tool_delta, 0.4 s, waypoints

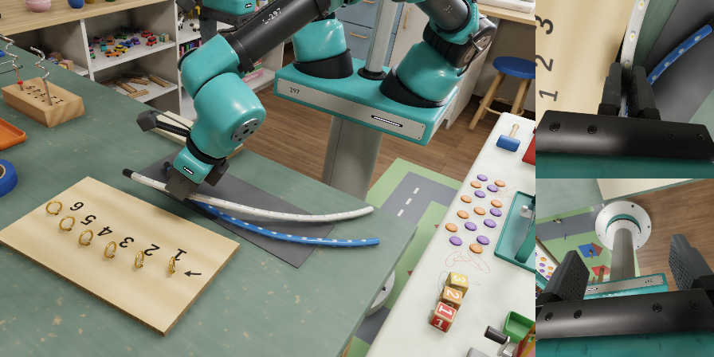R -59 297 867, 0 100 0, -80 0 59, 94. L -120 459 597, -46 87 14, 29 0 96, 12. Camera 530, 4 59 81, 100 -7 0

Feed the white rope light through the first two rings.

R500500500 L424455457513499477488
